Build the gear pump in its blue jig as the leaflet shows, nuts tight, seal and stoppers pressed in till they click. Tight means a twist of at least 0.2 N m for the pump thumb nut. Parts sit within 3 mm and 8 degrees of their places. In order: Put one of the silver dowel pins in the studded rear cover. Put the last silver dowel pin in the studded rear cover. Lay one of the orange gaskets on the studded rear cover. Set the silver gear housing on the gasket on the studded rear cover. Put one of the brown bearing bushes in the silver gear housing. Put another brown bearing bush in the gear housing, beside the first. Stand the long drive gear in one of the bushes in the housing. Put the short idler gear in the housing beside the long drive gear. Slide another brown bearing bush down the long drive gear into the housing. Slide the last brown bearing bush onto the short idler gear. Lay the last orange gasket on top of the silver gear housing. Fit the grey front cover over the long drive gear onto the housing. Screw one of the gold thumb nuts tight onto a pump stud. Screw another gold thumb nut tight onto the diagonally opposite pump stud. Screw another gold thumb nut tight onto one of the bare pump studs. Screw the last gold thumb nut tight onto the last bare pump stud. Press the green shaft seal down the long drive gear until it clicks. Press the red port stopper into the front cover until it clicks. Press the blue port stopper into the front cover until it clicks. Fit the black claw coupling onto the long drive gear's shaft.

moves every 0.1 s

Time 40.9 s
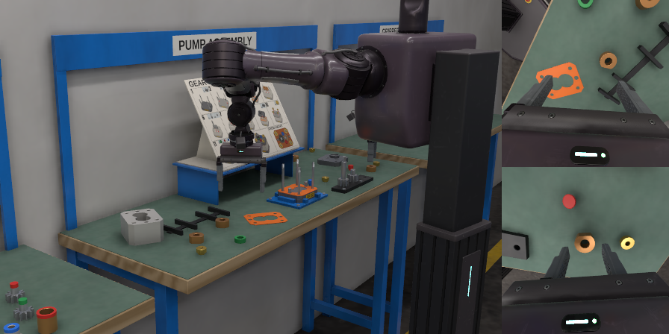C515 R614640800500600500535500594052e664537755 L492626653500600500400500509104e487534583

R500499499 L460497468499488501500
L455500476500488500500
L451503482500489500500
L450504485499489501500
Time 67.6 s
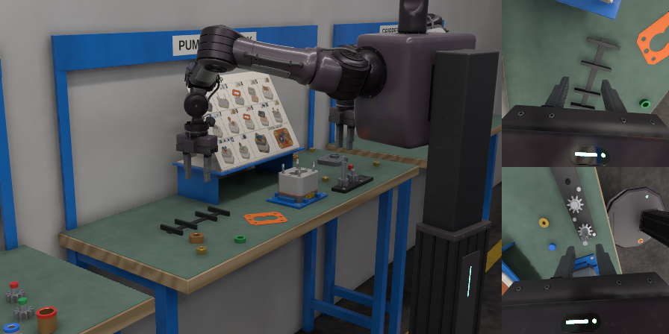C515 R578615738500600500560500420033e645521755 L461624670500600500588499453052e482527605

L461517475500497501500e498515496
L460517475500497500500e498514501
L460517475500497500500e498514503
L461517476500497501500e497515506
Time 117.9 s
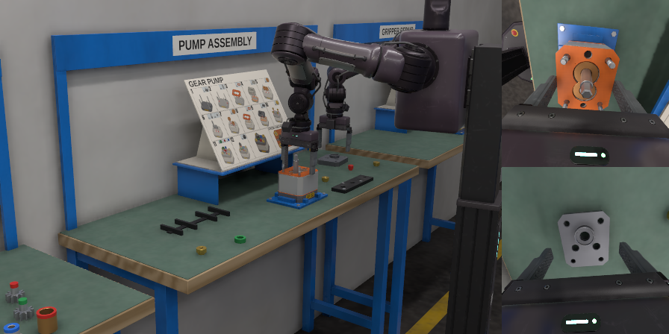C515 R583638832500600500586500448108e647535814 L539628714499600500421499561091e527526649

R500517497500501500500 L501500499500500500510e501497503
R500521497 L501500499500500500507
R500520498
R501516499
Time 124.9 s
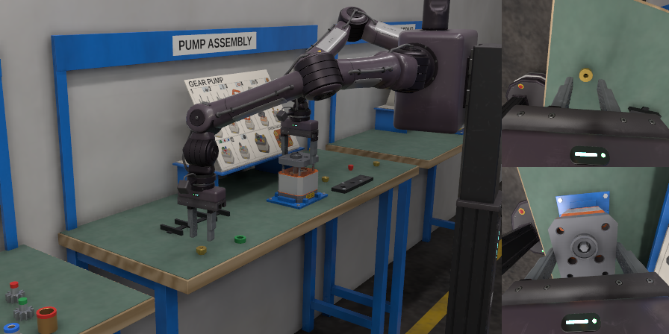C515 R538620714500600500421500561092e585516763 L470641603500600500412499547039e540540596

R502502501
R502502501
R502504501
R502506500
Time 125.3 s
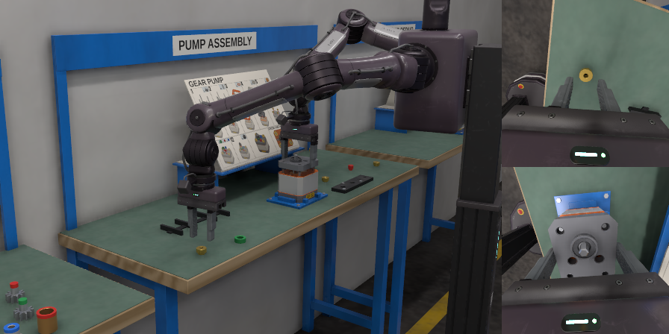C515 R538623714500600500421500561092e584518763 L470641603500600500412499547039e540540596

R502507500
R502506500500501501500
R502503500
hold
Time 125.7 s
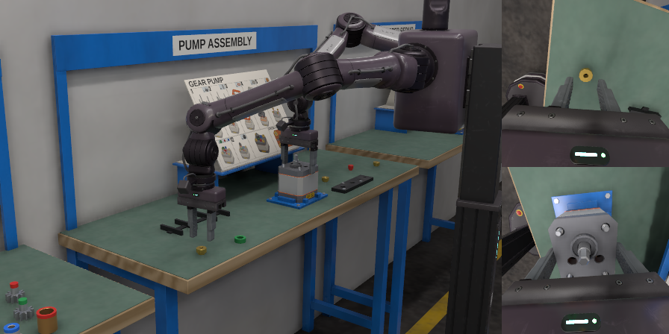C515 R538627714500600500421500562092e584521762 L470641603500600500412500547039e540540596

hold
hold
R502495500500500500500
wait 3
R502499501500500500510 L502508499
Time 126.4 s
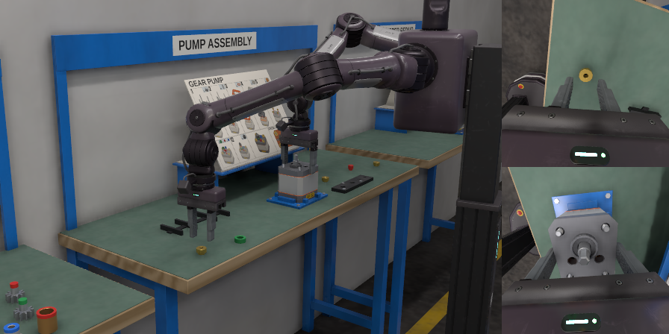C515 R538627714500600500422500562092e584521762 L470641603500600500412500547039e540540596

R502499501500500500507 L501517499499501500500
L501518499e492515512
L501514500
L503507500500500500500
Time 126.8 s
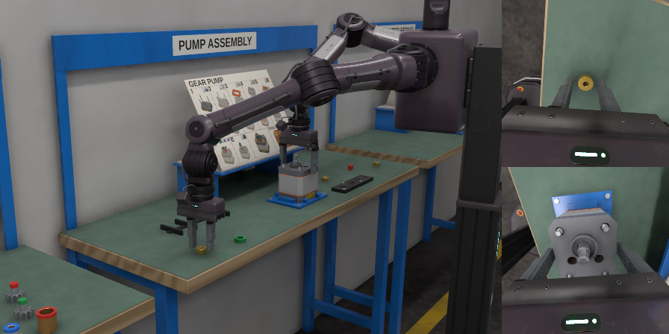C515 R538627714500600500422500562099e584521762 L470648603500600499412500548039e538544598

R502500500 L502500501
hold
L502498500500500500473
hold
hold
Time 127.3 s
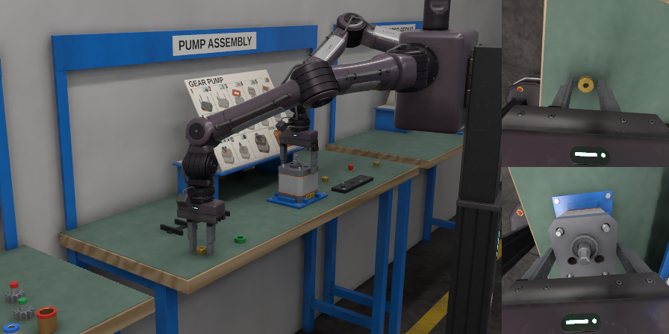C515 R538627714500600500422500562099e583521762 L470649603500600500412500548039e538545599

hold
hold
hold
hold
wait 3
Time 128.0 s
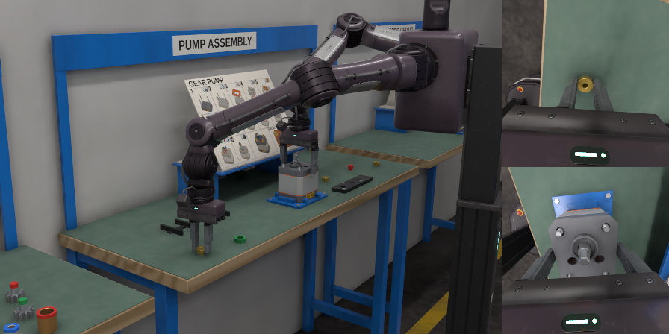C515 R538627714500600500422500562099e583521762 L470649603500600500412500548025e538545599

R502487501500500501500 L503488504500498500500
R502475504500500501494 L505477509500495500500
R505472517498505502500 L512473521500491500500
R508475532497510502487 L519473533500487500500
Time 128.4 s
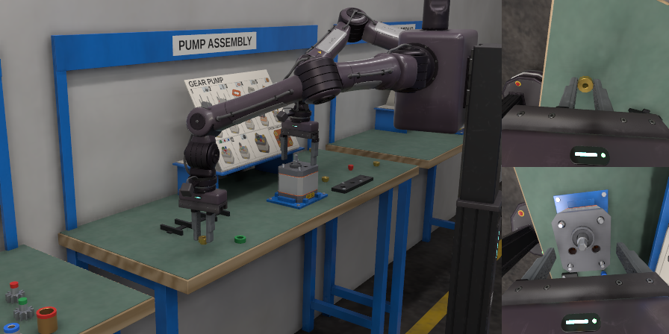C515 R539619717499600499423500564099e587516767 L472642607500600500409500541025e540542595

R510481543496513503500 L522473541500485500500
R510487548496513504481 L523475543500484500500
R510491549497513504500 L523476542500483500500
R510491548497514503494 L522477541500483500500e499493502
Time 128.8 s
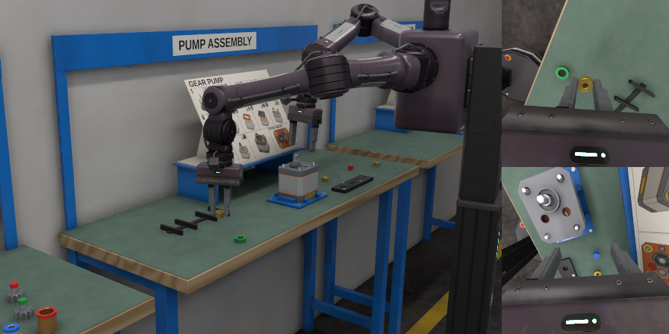C515 R543613737492600494438500578080e600513786 L482631625499600499402499518025e544539590

R511491547497514504500 L522477541501484499500e495492506
R511492549497513504494 L522476542501484499500e493489509
R510495550497513504500 L523476543500484500500e492484511
R510497550498513504493 L523476543500484500500e490482515
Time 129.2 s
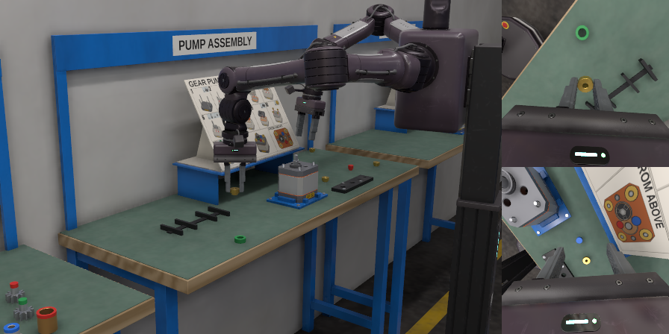C515 R547610758485599492455500589068e617514801 L491621643499600500400499494025e542534593

R511498550498513505500 L523479543500484499500e489479518
R510499550499514505494 L523483544500483499500e487481522
R510500550499514505500 L524490545500483500500e486483526
R510500550499513505494 L525497546501484500500e486487527
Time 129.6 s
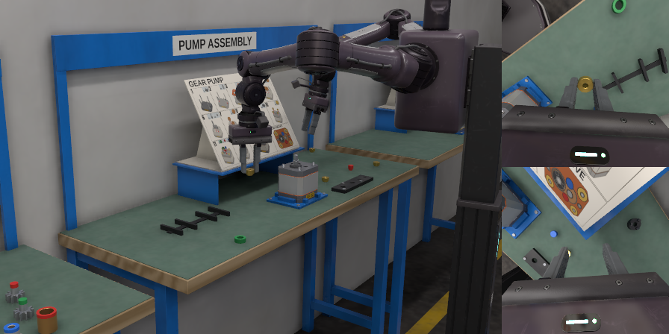C515 R552610780476597494474500597055e635518809 L501614662500600499405499469025e538526601

R510504550499513505500e533518512 L525500546501484500500
R510508549499514505494e530521510 L524501546500483500500
R510513548500514505500e525519507 L524503546500483500500e485492540
R509517547500513505496e522522505 L524503547501484500500e487492541
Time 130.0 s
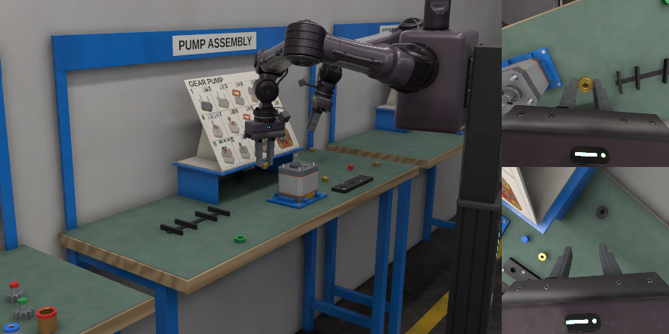C515 R556613802468595498495500600043e650526813 L512615683500600499416499446025e532522616

R510518546500513505500 L524502546501484500500e489496541
R510518547501514505500 L524502544501484500500e491501541
R509518546501514505500 L522502540500485500500e493502540
R509518545501513505500e512515501 L519502534500487500500
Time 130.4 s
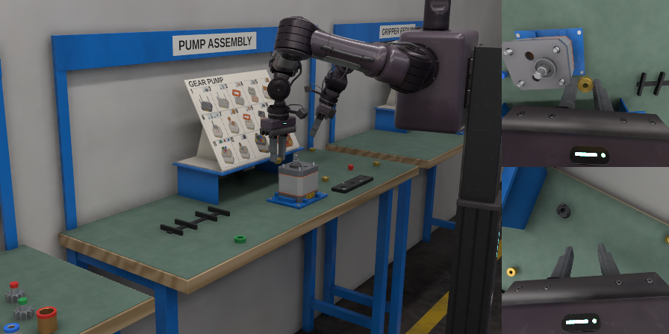C515 R560622823461592506515501599039e658533814 L522616702500600499431499428025e528522633

R510517546501513505500 L514501526501490500500
R510518546502514505500 L510501517501493500500
R509517546502514506500 L505500508
R509517545502514506500
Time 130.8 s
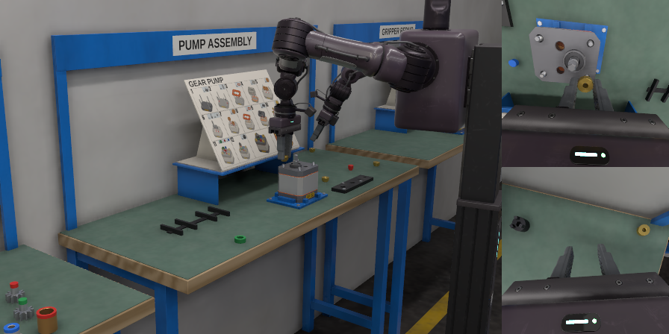C515 R565630844457589516535501594039e662539814 L527617711500600499439499421025e527523641

R510517546503514505500
R509516545503513504500 L501499498
R509515542503512504500
R508514537503511504500
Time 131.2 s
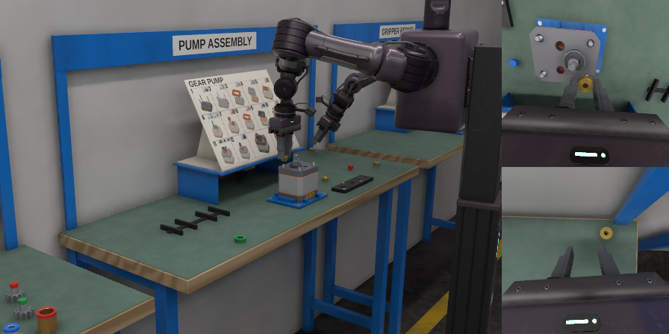C515 R569638864455585528553500585039e660542814 L527617711500600500439499421025e527523641

R506510529502509503500
R504506520502506502500
R502502509
R502500502501501501500
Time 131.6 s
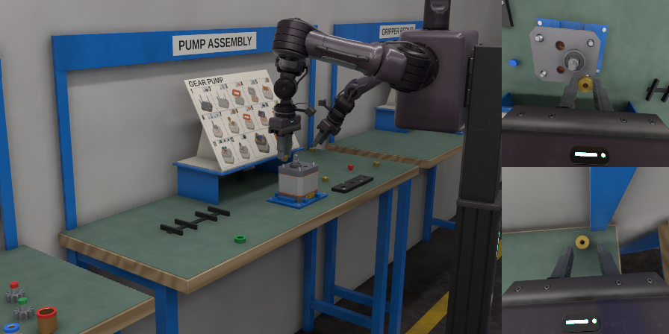C515 R571642874456583534561500579039e657545815 L527617711500600499439499421025e527523641

hold
hold
hold
hold
R500498497 L500500498
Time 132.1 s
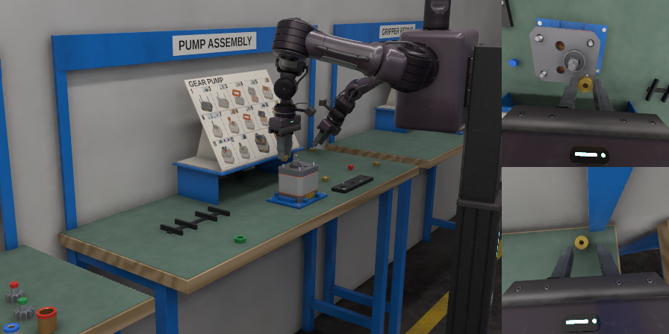C515 R571642874455583534561500579039e657545815 L527617711500600499439499421025e527523641

R499498496 L499500497
L499500497
hold
hold
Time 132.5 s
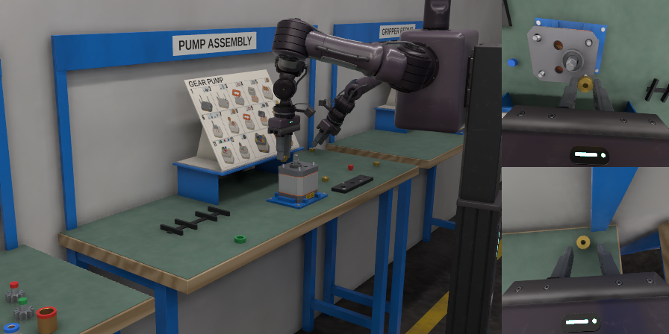C515 R571642873455583534561500579039e657545815 L527617711500600499439499421025e527523641

hold
L500503498
L500507498
L500508498
L501506499
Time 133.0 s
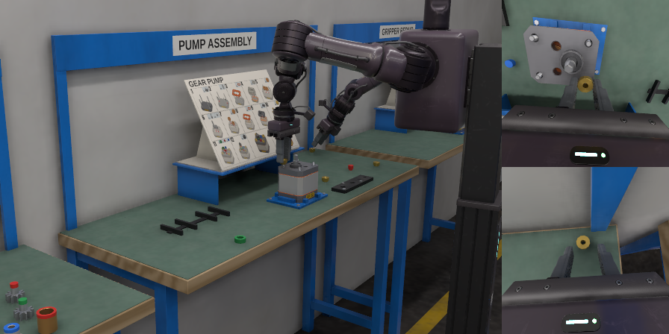C515 R571642873455583534561500579039e657545815 L526620710500600499439499421025e527524641

L501503499
hold
hold
L500500499500523500500
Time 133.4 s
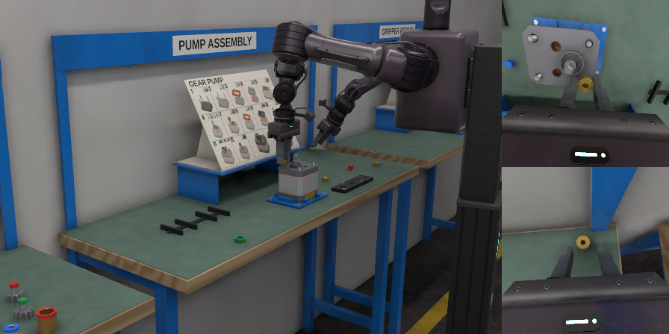C515 R571642873455583534561500579039e657545815 L526620711500600500439499421025e527525641

L500500499500547500500e502491505
L500500499501556500500
R500499499 L500500499500556500500e503489506
L500500499500556500500
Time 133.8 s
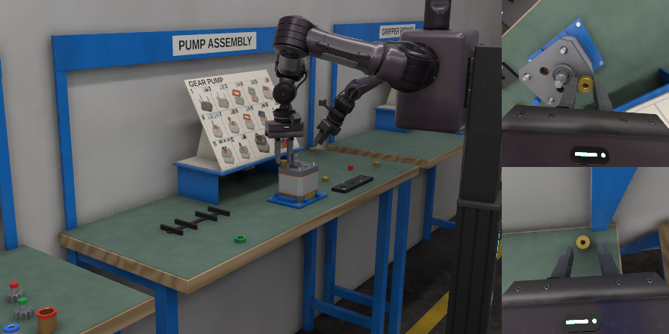C515 R571642873455583534561500579039e657545815 L526620711500600500401500486025e528520643

L500500499500556500500e504488507
Re495497500 L500500499500556500500
L500500499500556500500
R499498499500500500500 L500500499500556500500
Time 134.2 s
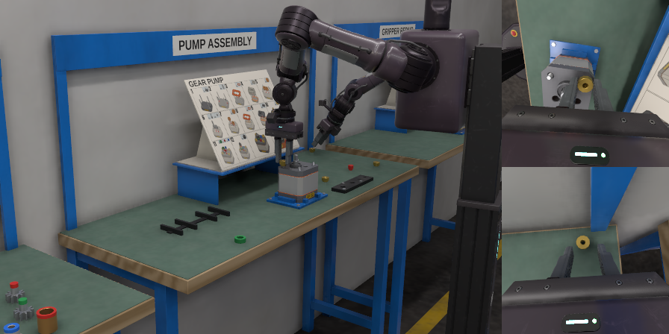C515 R571642873455582534561500579039e656544815 L526621711500600500424500565025e530515645

L501500499501556500500e502497504
L501500499501557500500
R501498498 L501500499500557500500e499502502
L501500499500556501500
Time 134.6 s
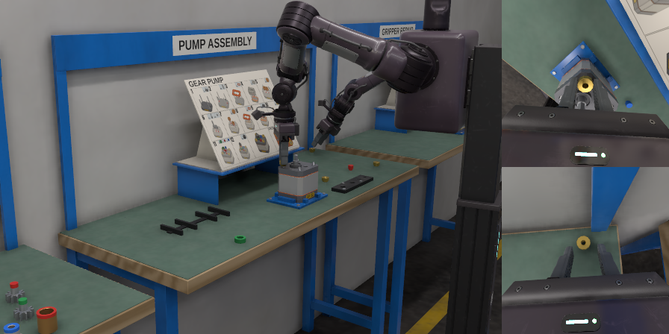C515 R571642873455583534561500579039e656544815 L526621711500600500500500600025e531513645

L501500499501556500500e499502501
L501500499501556500500
L501500499501556500500e499503501
L501500499501556500500e498506500
